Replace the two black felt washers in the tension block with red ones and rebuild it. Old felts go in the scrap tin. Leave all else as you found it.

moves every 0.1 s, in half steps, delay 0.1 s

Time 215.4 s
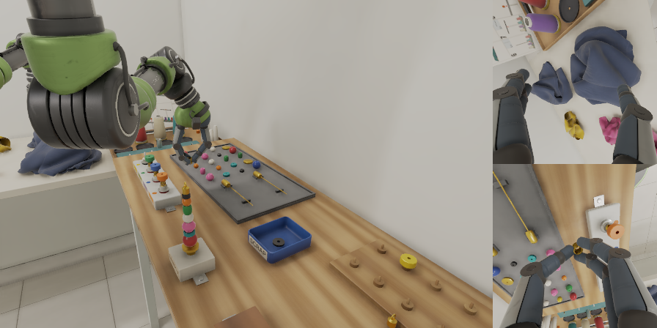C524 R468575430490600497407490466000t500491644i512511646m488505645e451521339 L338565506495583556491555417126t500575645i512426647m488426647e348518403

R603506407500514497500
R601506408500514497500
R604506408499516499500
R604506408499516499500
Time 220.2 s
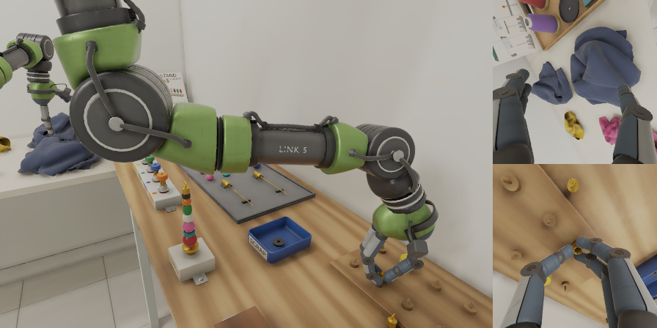C524 R560594351491600501401491511000t500491645i512511646m488505646e465520338 L338565506495583556491555417126t500575645i512426647m488426647e348518403

Rt500499500i500501500m500501500
R499498499t500498500i500502500m500503500
R499492499t500497500i500503500m500504500
R499486499t500496500i500504500m500505500
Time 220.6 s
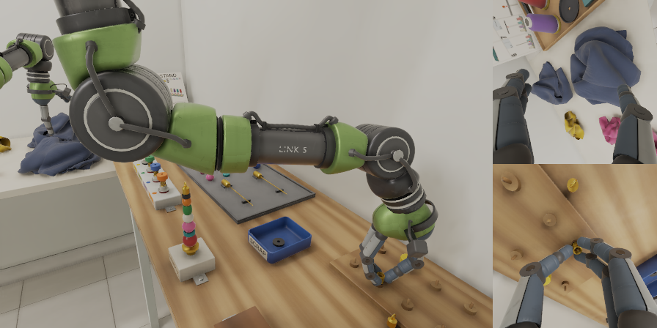C524 R560594351491600501401491511004t500489645i512513646m488506646e465520338 L338565506495583556491555417126t500575645i512426647m488426647e348518403

R499474499t500491500i500510500m500516500
R497466500i500511500m500518501
R484462512500498500500t500494501i500508500m500514501
R465462527500496500500i500501500m500504500
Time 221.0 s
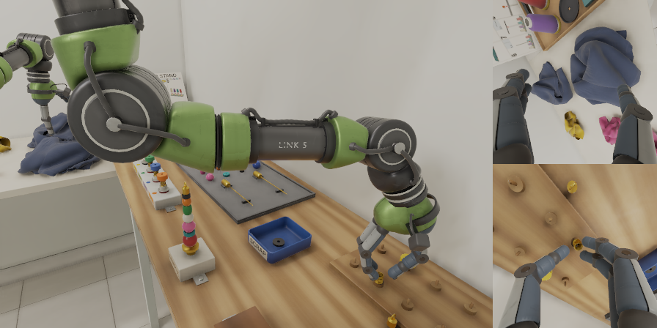C524 R560590351491600501401491511024t500481645i512523646m488520646e463520338 L338565506495583556491555417126t500575645i512426647m488426647e348518403

R439470550500492500500i500497500m500499500
R417478568500488500500t500499500m500497500
R404486580501486501500
R397488585501486501500
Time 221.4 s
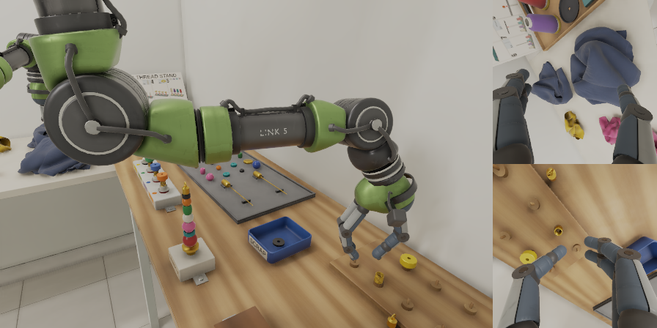C524 R550585360491600500401491506026t500479646i512521646m488521646e453521337 L338565506495583556491555417126t500575645i512426647m488426647e348518403

R397490585501486501500
R397490585501486501500
R398490586501486501500
R398490586501486501500
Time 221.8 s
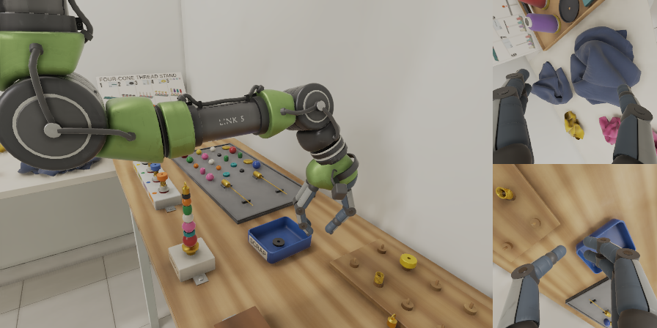C524 R532583375491600499400491497025t500478646i512521646m488520646e444520331 L338565506495583556491555417126t500575645i512426647m488426647e348518403

R398490586501484501500
R398488586501484501500
R398490586501484501500
R398488586501486501500
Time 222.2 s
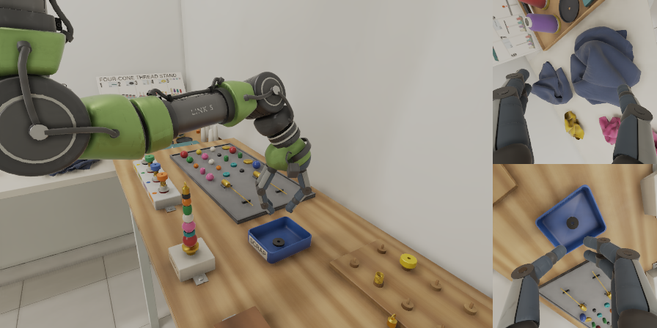C524 R514581390491600498401491488025t500478646i512521646m488520646e442520326 L338565506495583556491555417126t500575645i512426647m488426647e348518403

R397490588501486501500
R397490588501486501500
R397490588501486501500
R400488588501486501500
